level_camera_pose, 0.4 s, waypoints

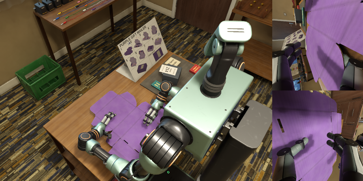R 75 1126 697, -43 70 -57, -43 -72 -55, 50, tips 0 -35 146, 12 33 147, -12 33 147. L -147 1126 697, 47 44 77, -23 90 -38, 90, tips 0 54 146, 12 -53 147, -12 -53 147. Base. Camera 2010, 0 77 64, 100 0 0
R519781424457570443457428445050t500500500i500500500m500500500 L463781424547544577477590462090t500500500i500500500m500500500 B500500500

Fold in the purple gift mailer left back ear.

R517792425457570443457428445051m500501500 Lt500501500i500499500
